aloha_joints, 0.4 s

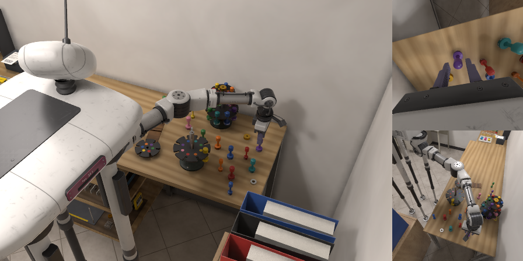R joints 9 89 94 48 -92 -86 28, 817 -373 74, 0 -1 -100, -100 -9 0, 38. Torso joints 690. Base. Camera -402 -706 1256, 65 35 -68, 48 -88 0
[0.156, 1.548, 1.639, 0.836, -1.603, -1.500, 0.487, 0.34, 0.690, 0.000, 0.000, 0.000]

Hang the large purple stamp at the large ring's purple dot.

[0.157, 1.539, 1.640, 0.833, -1.596, -1.492, 0.488, 0.10, 0.690, 0.000, 0.000, 0.000]
